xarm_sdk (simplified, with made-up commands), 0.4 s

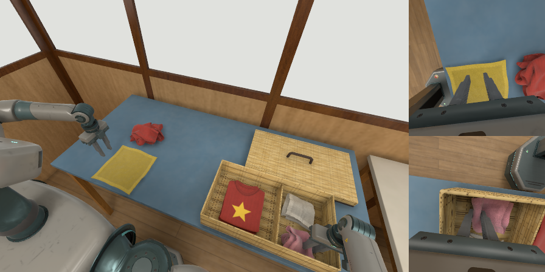R 401 -693 810, 1 11 -99, 0 99 11, 24. L 447 355 883, 0 0 -100, 100 0 0, 40. Base. Camera 63 -366 1658, 64 26 -72, 38 -93 1
right.set_servo_cartesian([401.5, -693.3, 810.2, 173.8, 0.5, 179.9])
right.set_gripper_position(158)
left.set_servo_cartesian([447.4, 354.7, 882.6, 179.8, 0.0, 90.0])
left.set_gripper_position(265)
base.move(0.0, 0.0, 0.0)

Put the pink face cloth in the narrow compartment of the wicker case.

right.set_servo_cartesian([400.7, -694.9, 806.3, 174.2, 0.1, 179.9])
right.set_gripper_position(119)
left.set_servo_cartesian([447.7, 354.3, 882.7, 179.8, 0.0, 90.0])
